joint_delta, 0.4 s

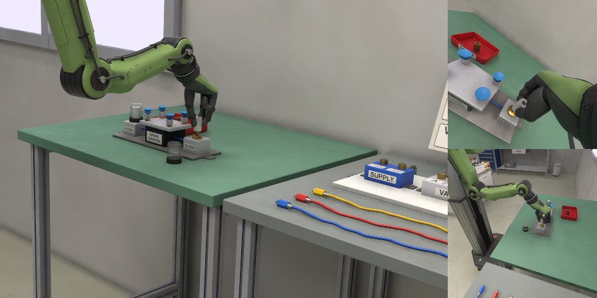R joints 12 2 92 -67 3, 555 -169 933, 0 0 -100, 100 -4 0, 13, tips 15 32 124, 24 61 125, 7 59 125, -10 43 55. Torso joints 871. Base. Camera -894 -1442 1354, 75 61 -25, 64 -77 4

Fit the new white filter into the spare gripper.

R499500477523500488t502522492i498488496m499490496r500500500 B500500500
